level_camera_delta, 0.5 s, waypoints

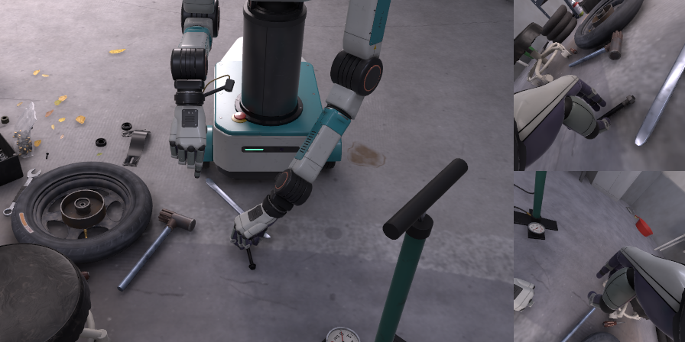R -97 867 1021, 0 100 0, 4 0 -100, 14, tips 15 24 121, 15 70 123, 6 36 87, -9 32 78, -18 32 70. L 23 1183 1089, 1 100 1, 98 -1 20, 22, tips 15 -29 122, 24 -66 123, 7 -66 123, -8 -32 78, -18 -32 71. Camera 1216, 3 65 76, 100 -4 0

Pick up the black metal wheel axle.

R500501500t501500500i500500500r500500500l500500500 L500519499500501499499t500500500i500500500m500500500r500500499l500500500
